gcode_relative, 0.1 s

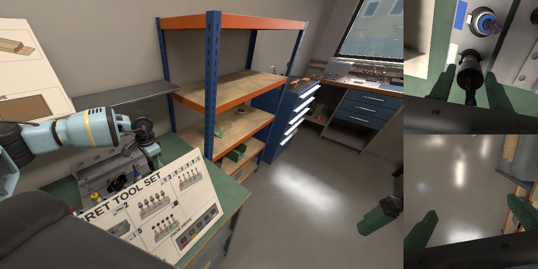R 319 -280 303, 0 1 -100, 17 99 1, 110. L 439 369 146, 0 0 -100, 43 90 0, 47. Base. Camera 114 30 605, 76 28 -58, 34 -94 0

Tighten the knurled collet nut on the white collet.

T2 G91 G1 X-0.4 Y-0.2 Z0.0 A0.0 B0.0 C6.5 S46.6
